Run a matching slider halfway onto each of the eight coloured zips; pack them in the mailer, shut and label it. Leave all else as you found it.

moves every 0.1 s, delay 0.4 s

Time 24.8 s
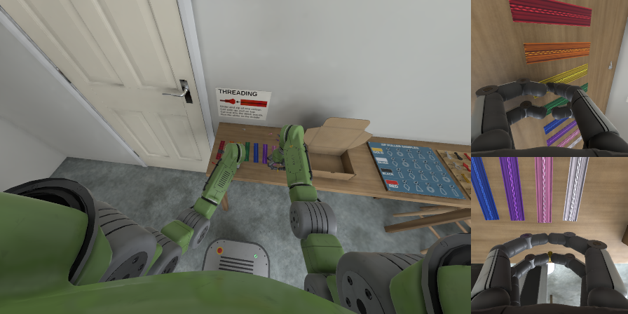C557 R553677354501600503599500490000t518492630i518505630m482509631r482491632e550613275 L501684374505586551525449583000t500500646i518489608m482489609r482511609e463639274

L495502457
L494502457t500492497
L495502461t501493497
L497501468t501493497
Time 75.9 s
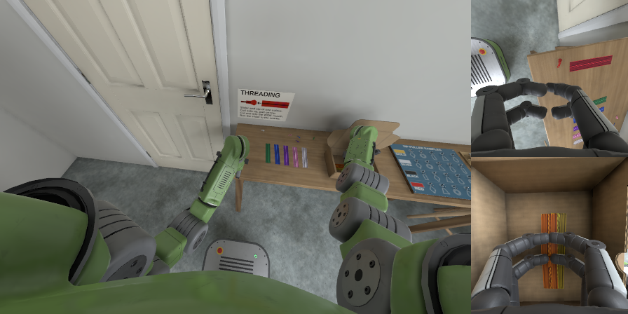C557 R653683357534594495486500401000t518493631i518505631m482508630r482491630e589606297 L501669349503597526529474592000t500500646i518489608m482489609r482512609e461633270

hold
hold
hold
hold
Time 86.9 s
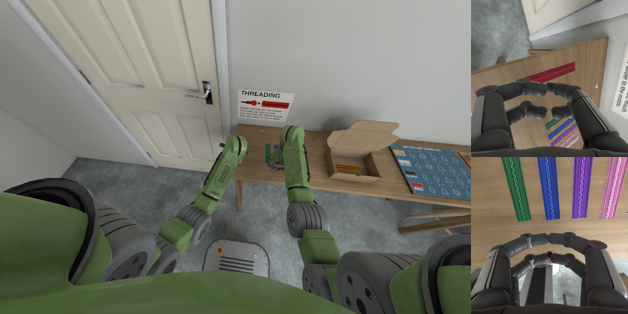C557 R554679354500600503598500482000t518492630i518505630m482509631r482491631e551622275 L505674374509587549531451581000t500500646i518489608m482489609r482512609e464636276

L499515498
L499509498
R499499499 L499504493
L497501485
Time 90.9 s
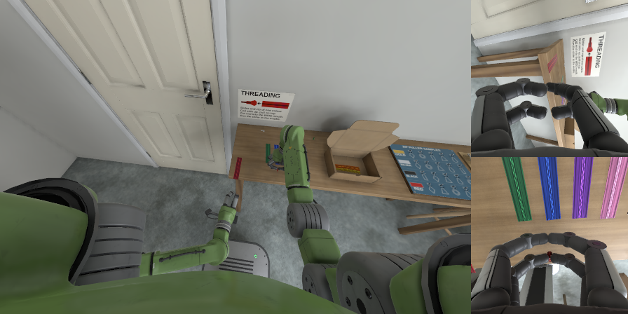C557 R554679355500600503598500482000t518492630i518505631m482509631r482491631e551622276 L495681318521526594522405522000t500500646i518489608m482489609r482512609e412635245

R452502493
R450502493501499500500
R449502492i500498498
R449501492
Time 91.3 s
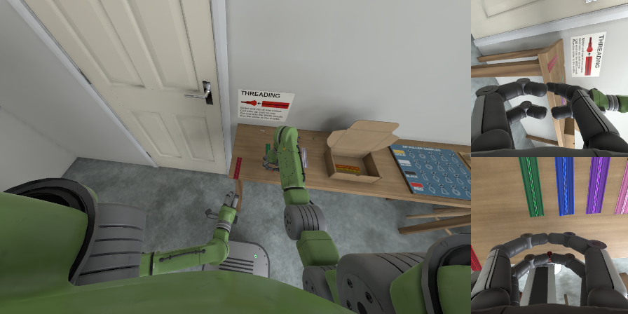C557 R543679353501600503598500482000t518492630i518505631m482509631r482491631e546623274 L495681318521526594522405522000t500500646i518489608m482489609r482512609e412636245

R450501492
R452503491
R462507488i500498499
R474511485
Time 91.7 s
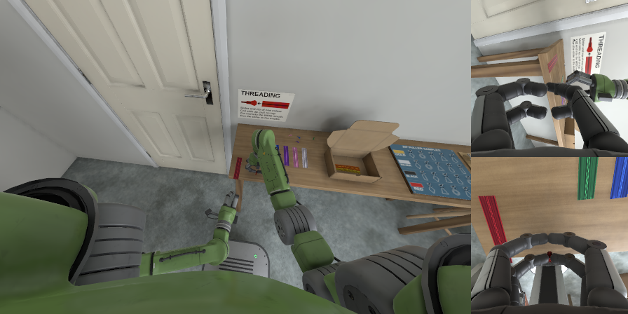C557 R521680350501600504598499482000t518492630i518505630m482509631r482491631e539624274 L495681318521526594522405522000t500500646i518489608m482489609r482512609e413636245

R487512485
R496511488 L501499499
R500509492
R501506497
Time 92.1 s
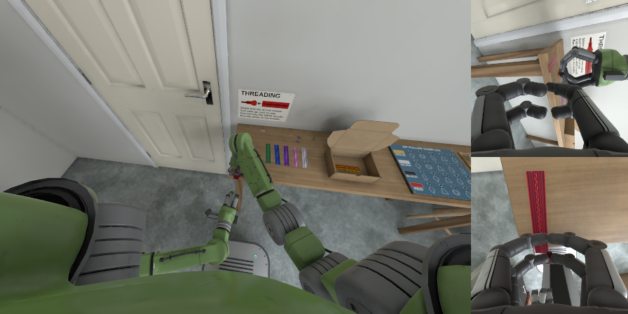C557 R502683346501600504598499482000t518492630i518505630m482509631r482491631e533625273 L495681318521526594522405522000t500500646i518489608m482489609r482512609e413636245

R501503499
hold
hold
hold
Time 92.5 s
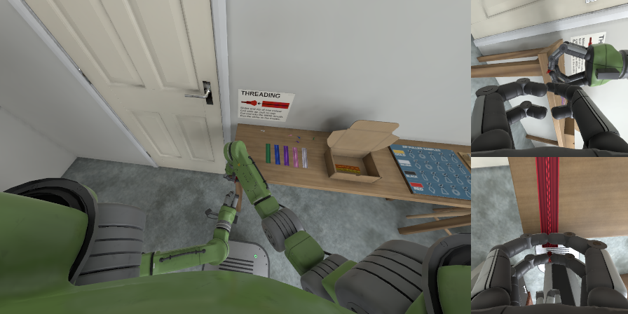C557 R499688342501600504598500482000t518492630i518505630m482509631r482491631e534627271 L495681318521526594522405522000t500500646i518489608m482489609r482512609e413636245

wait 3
R501499499
hold
hold
R502500500t500502499
R502500502i500497499
R502500503
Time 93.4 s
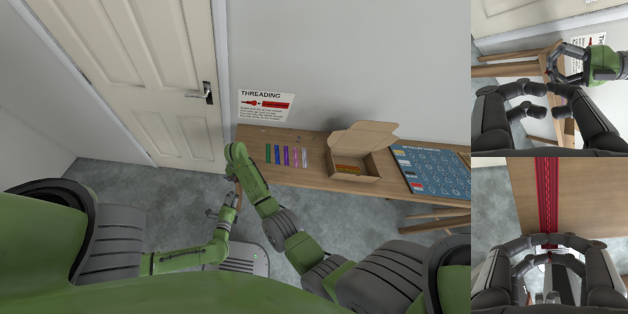C557 R500688342501600504598500482000t518492630i518505630m482509631r482491631e534627270 L495681318521526594522405522000t500500646i518489608m482489609r482512609e413636245

R502500504
R501499504
R501499503
Rt500503498i500495497m500493496r500507496
R501499500500500500500
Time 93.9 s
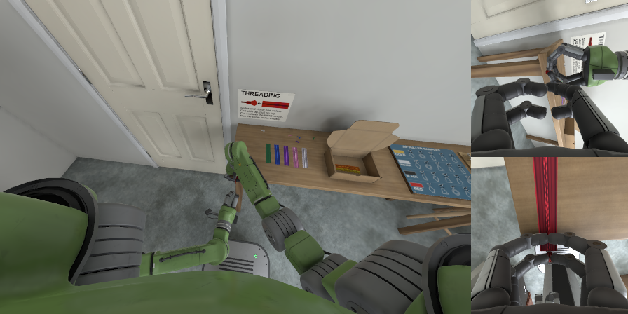C557 R500688343501600504598500482000t518492630i518505630m482509631r482491631e534627272 L495681318521526594522405522000t500500646i518489608m482489609r482512609e413636245

R500499497
R500499495
Rt500503499
hold
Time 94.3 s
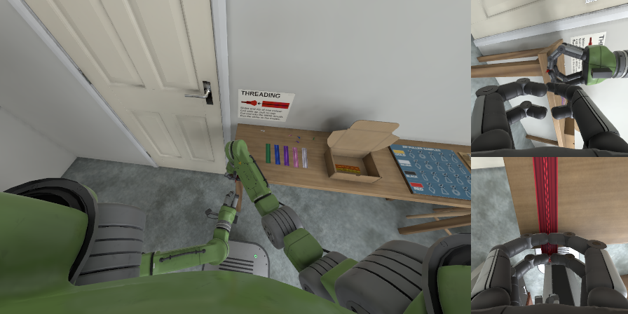C557 R500688344501600504598500483000t518492630i518505630m482509631r482491631e533626273 L495681318521526594522405522000t500500646i518489608m482489609r482512609e413636245

Rt500501500i500498499m500495498r500505498
Rt500501499
L501500501
R501498501t500501499 L503502509
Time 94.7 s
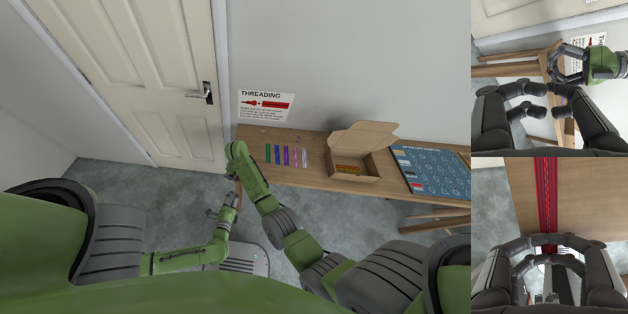C557 R500688343501600504598500483000t518492630i518505630m482509631r482491631e534627272 L495681318521526594522405522000t500500646i518489608m482489609r482512609e413636245

R501496504r500505497 L505504518500499500500
R502497508 L506506525500498500500
R503499510 L506506528500498500500
R503500509 L505504525
R502500507 L504503520
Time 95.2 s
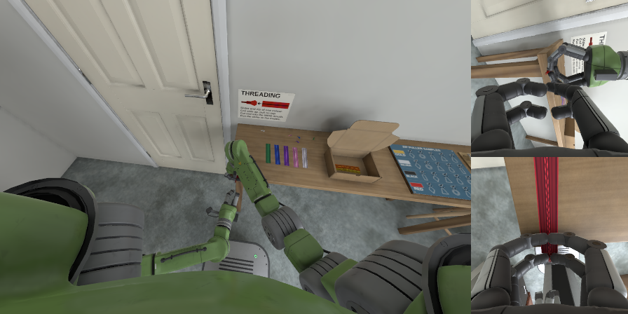C557 R500688345501600504598500483000t518492630i518505630m482509632r482491632e534626273 L496682323520526594521405522000t500500646i518489608m482489609r482512609e416637241

R501500503 L504501516
Ri500499498 L503501513
Rt500499499i500502499m500498498r500502498 L502500508
Rt500495500i500507500m500503499r500497499
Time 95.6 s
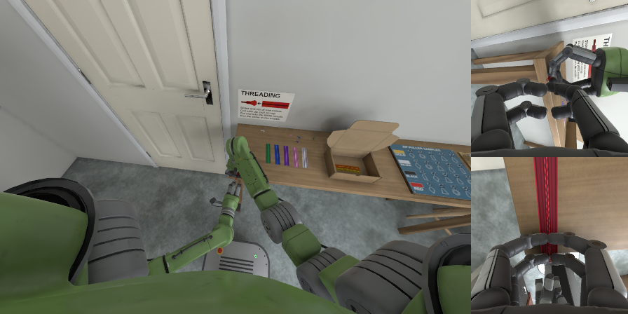C557 R501688349501600503598500482000t518492630i518505630m482509631r482491631e533625276 L498685334518526595521405522000t500500646i518489608m482489609r482512609e426640237

Rt500492501i500510501m500506499r500494499
Ri500509501m500507500r500494500
Rm500505500
Rt500499500i500502500m500502500
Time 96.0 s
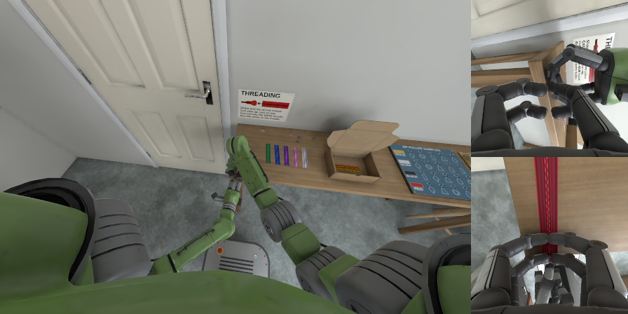C557 R501688349501600503598500482001t518490630i518507630m482509631r482491631e533625276 L499685338518526595521405522000t500500646i518489608m482489609r482512609e429641236

Rt500501500
Rt500501500
hold
hold
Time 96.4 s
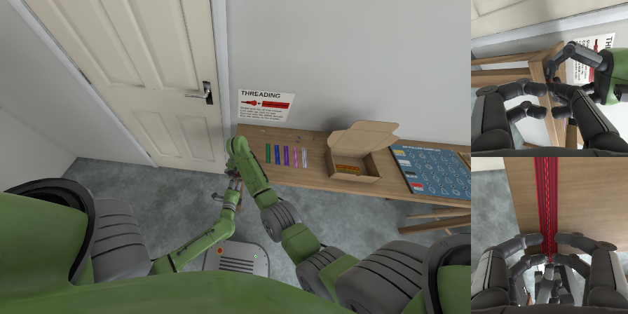C557 R501688349501600504598500483015t518485631i518516630m482515631r482485631e533625276 L499685338518526595521405522000t500500646i518489608m482489609r482512609e429641236

R500497499 L501499500
R501495500500501500500 L501499501501500500500
R502496504 L501500501
R502499507 L501500501
R501503505 L501499502
R501505501
R501506499 L500500501
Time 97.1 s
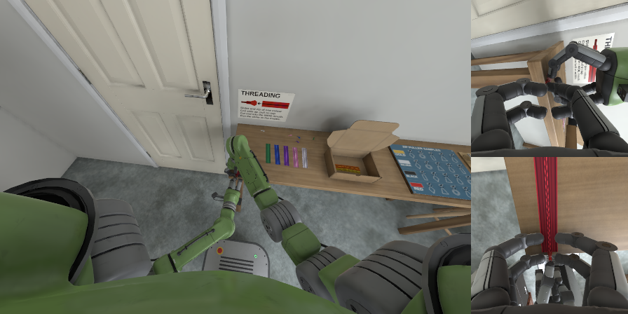C557 R501687350501600504598500482015t518485631i518516630m482515631r482485631e533624277 L499685339518526595521405522000t500500646i518489608m482489609r482512609e430641237

R500507498 L500500501
R500505498 L501500502
L502500505
L502501508
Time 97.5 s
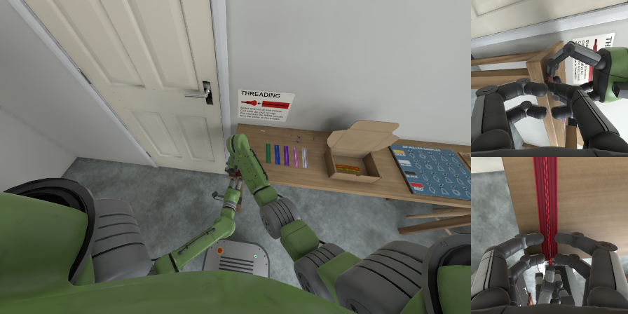C557 R502689351501600503598500482015t518485631i518516630m482515630r482485630e532624278 L499685340518526595521405522000t500500646i518489608m482489609r482512609e431641237

Rm500501502r500498502 L502501509
Rt500499500 L502500509
L502500510
Rm500502503r500497503 L502500511t500500501
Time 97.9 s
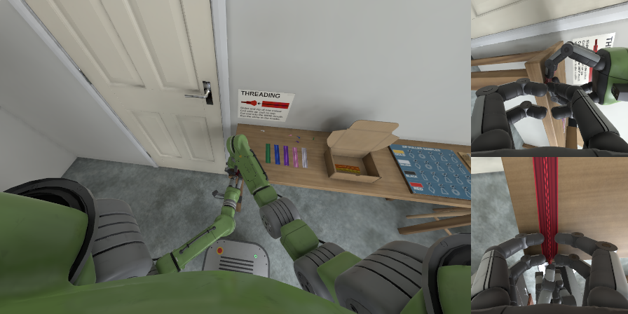C557 R501689352501600504598500482014t518485630i518515630m482514629r482486629e532624279 L500685343518525595521405521000t500500646i518489608m482489609r482512609e433642237

Rt500499501 L503500510
L502500506
R501504498t500500501m500503503
R501503498r500496503 L500497500
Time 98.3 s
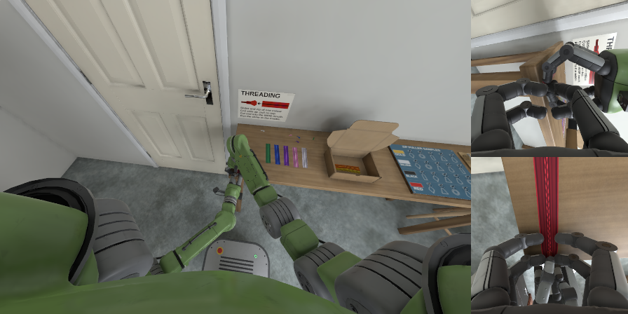C557 R501689352501600504598500482015t518485630i518515630m482514629r482486629e532624279 L501685346518525595521405521000t500500646i518489608m482489609r482512609e436643238

R501502498 L500494499
R501497498t500500499m500504503r500496503 L501493499
R501492498t500500499r500496503 L501492499
R501492500m500502501 L501494495
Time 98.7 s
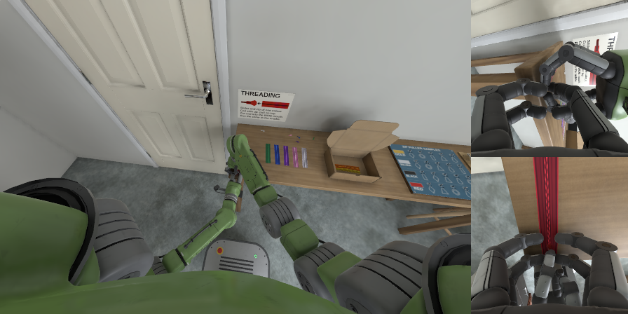C557 R501689352501600504598500482015t518485631i518515630m482514630r482486630e532624279 L501685348518525595521405521000t500500647i518489608m482489609r482512609e436643239

R501494503m500499499r500502499 L501498491
R502497507m500498498r500503498 L502503493
R502500509 L503506497
R502503507 L502507499
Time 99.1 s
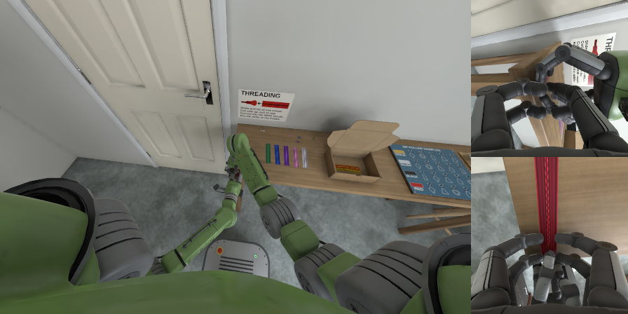C557 R502686351501600503598500482015t518485630i518515630m482517633r482482633e532624278 L501682347519526595521405522000t500500647i518489608m482489609r482512609e435642238

R501504504 L501507499t500500499
R500503500 L501506499
R500502498 L501504499
L500502498
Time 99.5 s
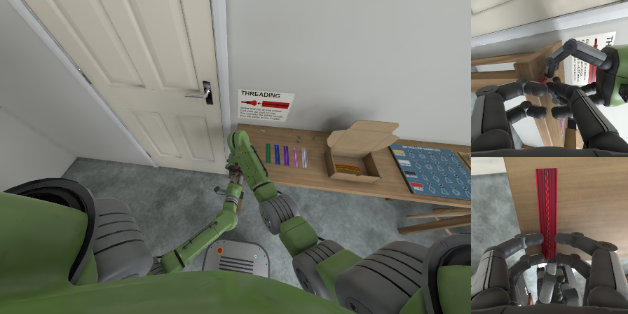C557 R502687355501600503598500482015t518485630i518515630m482516631r482485631e532622282 L502684345518526595521405522000t500500647i518489608m482489609r482512609e435643238

R501501499
Lt500497499
Rt500504501i500495501m500495500r500506500
R500499500 Lt500496499
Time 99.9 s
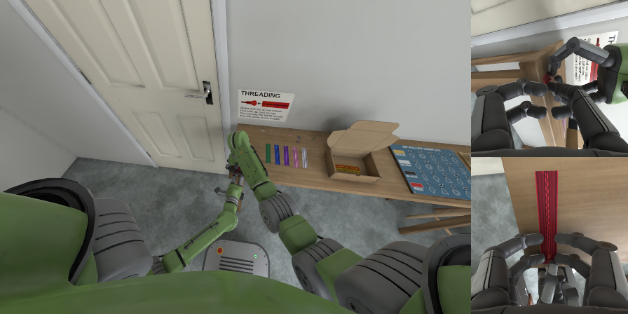C557 R502688355501600503598500482015t518485630i518515630m482516631r482485631e532623282 L502686345518525595521405521000t500502647i518489608m482489609r482512609e436643239

Rt500504500i500495500m500495500
Rt500504500i500494500m500495500r500506500 Lt500495499
Rt500504500i500494500m500495500r500506500
Ri500495500m500499500r500501500 Lt500495498
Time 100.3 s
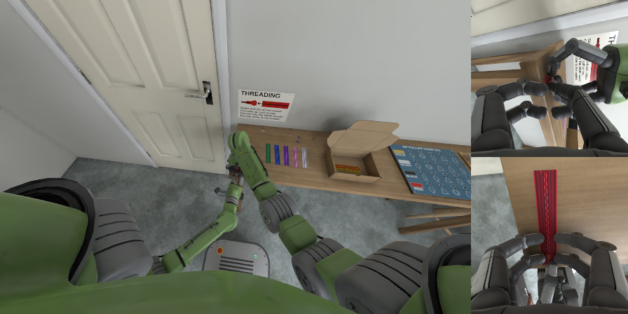C557 R502688355501600503598500482008t518488631i518512631m482512631r482489631e532623282 L502686345518525595521405521000t500502647i518489608m482489609r482512609e435643239

Rt500504500i500494499r500500499 Lt500495498
Rt500504500i500494500m500500499
Rt500505499i500494499 Lt500494497
Rt500506499
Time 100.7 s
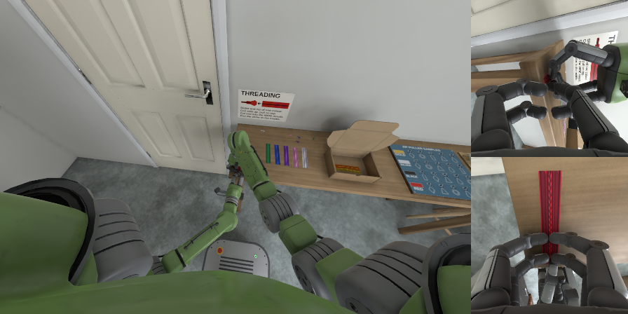C557 R502688356501600504598500482000t518492631i518506631m482510632r482492632e532623282 L502686345518525595521405521000t500501648i518489608m482489609r482512609e436643239

Rt500506498
Rt500504498i500496497
Rt500505495i500490493m500494497r500506497
R501500503
R503500511t500505496i500490494 Lt501494497
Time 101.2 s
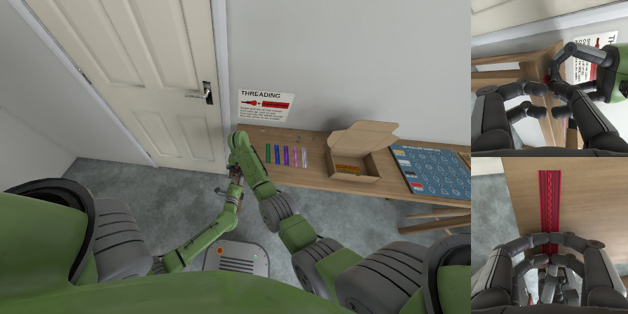C557 R502688355501600503598500482000t518494633i518505633m482510631r482491631e532623282 L502686345518525595521405521000t500501647i518489608m482489609r482512609e436643239

R504500517
R504500520
R504499519 Lt500493497
R504500516
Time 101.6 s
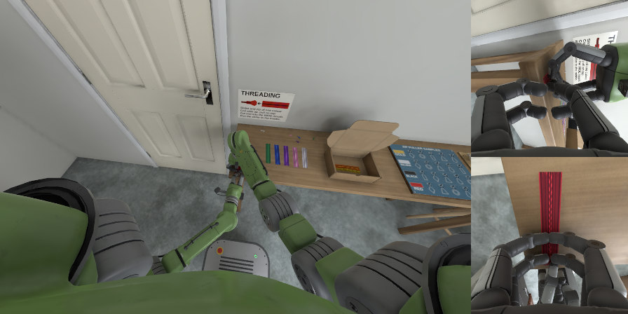C557 R503688358501600503598500482000t518494632i518505632m482510630r482492630e531622284 L502686346518525595521405521000t500501647i518489608m482489609r482512609e436643239

R503500511 Lt500493496
hold
hold
hold
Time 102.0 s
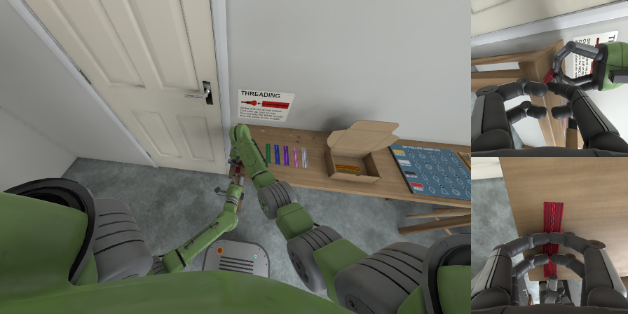C557 R504688366501600503598500482000t518494632i518505632m482510630r482492630e530617292 L502686345518525595521405521000t500501647i518489608m482489609r482512609e436643239

L499497498
R500499500 L499493495t500493497
R500494500 L499487486
R500486499 L499484480t500500501
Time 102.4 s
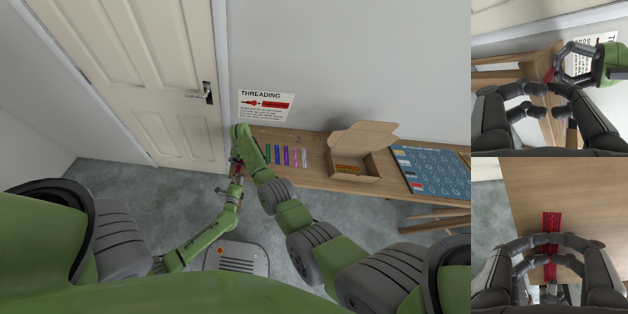C557 R505688367501600503598500482000t518494632i518505632m482509630r482491630e530617293 L502686345519525595521405521000t500500646i518489608m482489609r482512609e436643239

R500476498 L499489485t500505503
R502469498 Lt500506503
R509464499500502500500
R520465498499505499500
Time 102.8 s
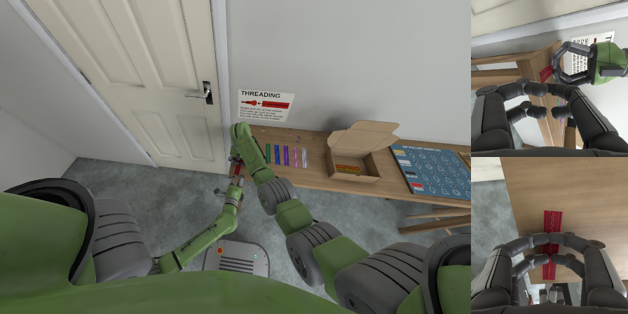C557 R505685367501600503598500482000t518494632i518505632m482510630r482492630e530616292 L501681340519526595521405522000t500494644i518489608m482489609r482512609e431641237

R534473496499510498500
R546484494499514497500
R552490494499515497500
R554491494499516497500
